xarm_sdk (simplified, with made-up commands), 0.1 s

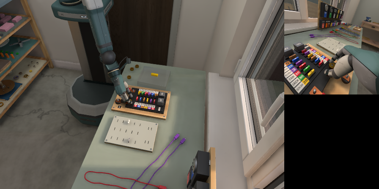R 505 453 746, -8 47 -88, 98 18 0, 15, tips 15 27 125, 15 71 126, 6 44 74. Base. Camera 1184 657 1533, -67 -14 -73, -20 98 -1
arm.set_servo_cartesian([505.0, 452.8, 746.2, 180.0, -28.2, 100.3])
arm.set_gripper_position(132)
arm.move_thumb(14.9, 27.3, 124.6)
arm.move_index(15.5, 70.8, 126.0)
arm.move_middle(6.0, 43.6, 74.0)
base.move(0.0, 0.0, 0.0)

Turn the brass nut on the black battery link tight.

arm.set_servo_cartesian([514.5, 427.6, 745.0, 180.5, -28.0, 98.1])
arm.set_gripper_position(115)
arm.move_thumb(14.9, 26.7, 124.4)
arm.move_index(15.6, 65.5, 125.4)
arm.move_middle(5.8, 43.5, 73.1)
base.move(-0.1, 0.0, 0.0)
